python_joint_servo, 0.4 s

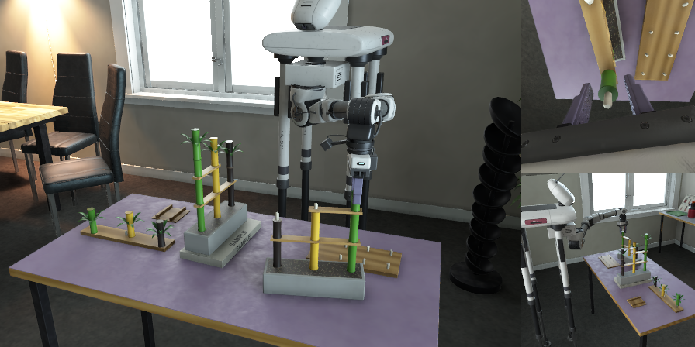R joints -66 102 86 65 81 98 71, 773 343 292, 2 0 -100, -94 -33 -2, 46. Torso joints 683. Base. Camera 1856 613 761, -84 -42 -35, -45 89 -1
arm.servo_j([-1.154, 1.783, 1.494, 1.130, 1.410, 1.709, 1.236])
arm.gripper.move(0.046)
torso.move(0.683)
base.move(0.000, 0.000, 0.000)

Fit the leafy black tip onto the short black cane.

arm.servo_j([-1.143, 1.812, 1.480, 1.100, 1.394, 1.742, 1.247])
